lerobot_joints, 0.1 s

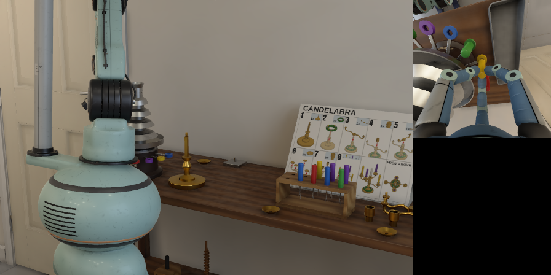R joints -44 30 106 -8 40 1, 346 335 149, 1 -1 -100, 66 75 0, 10, tips 0 -13 145, 11 7 145, -12 7 145. Torso joints 304. Base. Camera -1218 -1047 626, 83 50 -24, 52 -85 0
{"j1.pos": -43.8, "j2.pos": 29.8, "j3.pos": 106.2, "j4.pos": -7.5, "j5.pos": 39.8, "j6.pos": 0.6, "grip.pos": 7, "thumb_x.pos": 0.0, "thumb_y.pos": -13.3, "thumb_z.pos": 145.4, "index_x.pos": 11.1, "index_y.pos": 6.5, "index_z.pos": 145.2, "middle_x.pos": -11.5, "middle_y.pos": 6.8, "middle_z.pos": 145.0, "t1.pos": 303.6, "forward.pos": 0.0, "left.pos": 0.0, "turn_left.pos": 0.0}

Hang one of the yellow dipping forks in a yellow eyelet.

{"j1.pos": -43.9, "j2.pos": 30.5, "j3.pos": 106.3, "j4.pos": -8.0, "j5.pos": 39.1, "j6.pos": 1.0, "grip.pos": 0, "thumb_x.pos": 0.0, "thumb_y.pos": -5.2, "thumb_z.pos": 141.3, "index_x.pos": 1.0, "index_y.pos": 0.3, "index_z.pos": 139.0, "middle_x.pos": -2.7, "middle_y.pos": 1.6, "middle_z.pos": 139.8, "t1.pos": 303.7, "forward.pos": 0.0, "left.pos": 0.0, "turn_left.pos": 0.0}
